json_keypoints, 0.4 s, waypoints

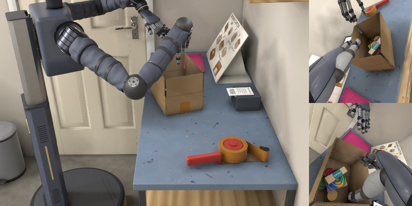R 507 -267 270, 5 16 -99, 39 90 17, 80, tips 15 -1 125, 21 95 126, 4 95 125, -12 94 122, -28 95 107. L 500 26 264, 4 -4 -100, -32 95 -5, 30, tips 56 -104 75, 26 -144 97, 4 -153 102, -17 -145 97, -40 -123 86. Base. Camera -172 -1654 889, 33 81 -49, 92 -39 -4
{"right": {"points": [500.4, -286.4, 388.5, 486.9, -312.3, 261.7, 526.1, -221.3, 278.9], "thumb": [14.7, -0.8, 124.8], "index": [20.7, 94.8, 125.9], "middle": [3.9, 94.7, 125.4], "ring": [-12.2, 94.5, 121.8], "little": [-27.7, 95.2, 106.7]}, "left": {"points": [495.6, 30.2, 384.0, 492.0, 49.4, 263.0, 508.0, 2.3, 265.3], "thumb": [56.0, -103.7, 74.6], "index": [26.4, -143.7, 96.5], "middle": [4.4, -153.1, 102.2], "ring": [-17.5, -145.1, 97.4], "little": [-39.8, -122.5, 86.0]}, "base": [0.0, 0.0, 0.000]}

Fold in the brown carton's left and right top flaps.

{"right": {"points": [485.4, -334.5, 322.6, 472.1, -347.2, 190.6, 498.2, -240.8, 228.7], "thumb": [14.7, -12.0, 122.7], "index": [20.7, 105.8, 124.3], "middle": [3.9, 105.9, 125.1], "ring": [-12.2, 106.3, 121.6], "little": [-27.7, 104.2, 101.7]}, "left": {"points": [503.9, 70.1, 307.6, 506.6, 104.7, 190.0, 506.7, 54.8, 186.0], "thumb": [55.0, -103.7, 74.6], "index": [26.3, -143.7, 96.6], "middle": [4.6, -152.5, 102.5], "ring": [-17.4, -144.4, 98.0], "little": [-40.5, -124.2, 83.7]}}
